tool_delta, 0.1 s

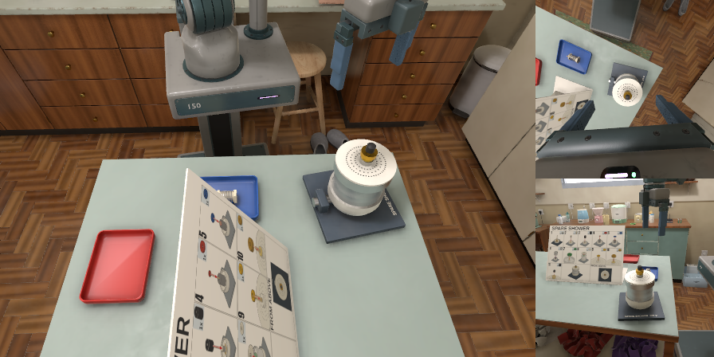R 158 314 454, 0 100 -1, 85 0 53, 110. Base. Camera 627, 1 80 61, 100 -1 0

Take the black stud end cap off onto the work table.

R498500504 B500500500
